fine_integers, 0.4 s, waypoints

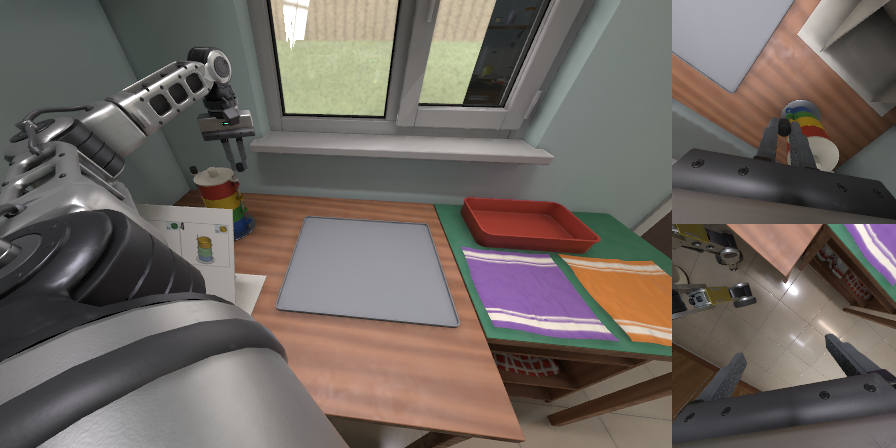R 330 -240 1075, 0 0 -100, 100 0 0, 110. L 308 622 1064, 0 -1 -100, -91 43 0, 16. Base. Head 45 40. Camera 100 60 1320, 54 54 -64, 71 -71 0
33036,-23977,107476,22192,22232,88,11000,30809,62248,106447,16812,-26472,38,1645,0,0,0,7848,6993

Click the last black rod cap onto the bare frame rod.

33037,-23977,107457,22194,22232,78,11000,30432,68075,106375,16083,-26984,-138,0,11,-2,-7,7850,6990
